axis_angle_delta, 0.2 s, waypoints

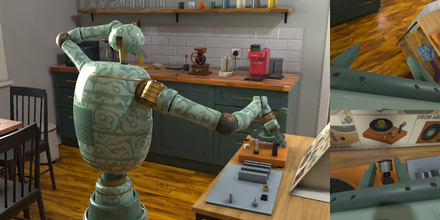R 580 -536 102, 14 -57 -81, -84 -50 21, 41. L 411 320 441, 66 -16 -73, -24 -97 0, 110. Base. Camera -807 -1450 724, 59 76 -28, 79 -62 -1

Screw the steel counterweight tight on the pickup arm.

right position: 0.0 -0.2 -0.2; rotation: 0.51 -0.86 -0.01 24.2
left position: 0.0 0.0 0.0
